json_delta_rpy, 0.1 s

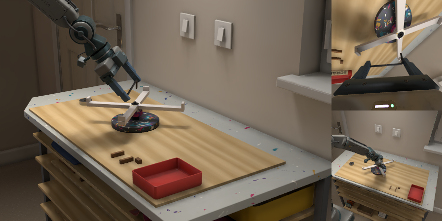R 621 -153 158, 54 -26 -80, 73 62 29, 93. Camera -106 -1462 599, 52 79 -33, 84 -55 -1

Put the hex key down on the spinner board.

{"arm": {"position": {"x": -7.6, "y": -9.9, "z": -0.6}, "rotation": {"roll": 6.4, "pitch": -1.2, "yaw": -6.7}, "grip": 0.76}}
